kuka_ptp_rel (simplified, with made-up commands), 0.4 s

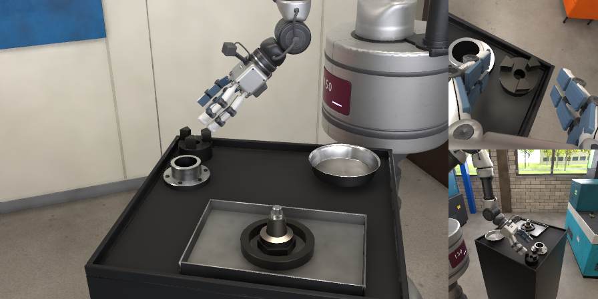R joints -20 45 134 -145 47 -1, 516 65 1109, 72 -18 -67, -24 -97 0, 94. Torso joints 300. Camera 803 1175 1587, -25 -86 -45, -95 30 -4

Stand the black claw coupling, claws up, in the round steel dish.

PTP_REL {A1 -2.63, A2 2.92, A3 -5.21, A4 11.67, A5 -1.46, A6 -2.31}
